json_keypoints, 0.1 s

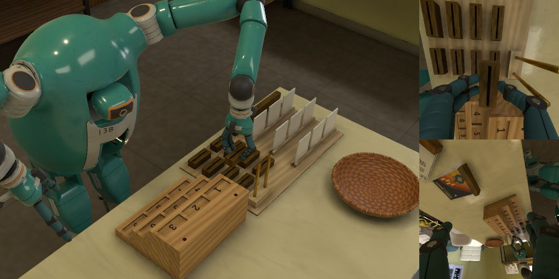R 379 -391 1094, 22 42 -88, -89 45 -1, 126, tips 0 -75 146, 12 74 147, -12 74 147. L 434 224 902, 4 0 -100, 100 -1 4, 27, tips 0 21 145, 12 -22 146, -12 -22 146. Base. Camera 1138 -867 2025, -46 62 -64, 77 63 5
{"right": {"points": [352.4, -441.3, 1199.4, 444.2, -423.4, 1094.5, 313.6, -358.0, 1093.1], "thumb": [0.0, -74.9, 145.6], "index": [11.5, 73.7, 146.7], "middle": [-11.5, 73.7, 146.7]}, "left": {"points": [428.9, 224.2, 1022.0, 457.4, 224.2, 903.1, 410.8, 224.8, 901.1], "thumb": [0.0, 21.4, 144.8], "index": [11.5, -22.4, 146.3], "middle": [-11.5, -22.4, 146.3]}, "base": [0.0, 0.0, 0.000]}

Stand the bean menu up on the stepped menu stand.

{"right": {"points": [352.5, -441.4, 1199.6, 444.4, -423.4, 1094.9, 313.8, -358.1, 1093.4], "index": [11.5, 73.6, 146.8], "middle": [-11.5, 73.6, 146.8]}, "left": {"points": [426.9, 173.8, 1041.2, 449.7, 173.7, 922.4, 418.0, 174.0, 920.5], "thumb": [0.0, 7.0, 139.6], "index": [11.5, -9.8, 142.3], "middle": [-11.5, -9.8, 142.3]}, "base": [0.1, 0.0, 0.000]}
